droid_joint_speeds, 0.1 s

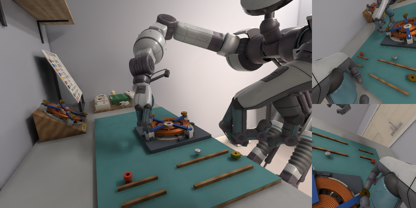R joints 148 24 -130 95 122 -25 -12, 774 42 69, -1 0 -100, 47 88 -1, 9, tips 23 38 132, 26 77 135, 9 56 79. L joints 148 84 -113 118 91 -54 4, 641 390 126, 0 0 -100, -86 51 0, 17, tips 24 -32 133, 26 -84 135, 9 -54 93. Torso joints 363. Base. Camera 923 626 313, -30 -92 -25, -94 33 -9

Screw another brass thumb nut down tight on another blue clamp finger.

[0.30, -0.23, -0.41, 0.14, -0.16, 0.39, 0.73, 1.00, 0.000, 0.000, 0.000, 0.000, 0.000, 0.000, 0.000, 0.000, 0.000, 0.00, 0.01, 0.00, 0.01, 0.00, 0.00, -0.01, 0.86, 0.000, 0.000, 0.000, 0.000, 0.000, 0.000, 0.000, 0.000, 0.000, 0.000, 0.000, 0.000, 0.00]
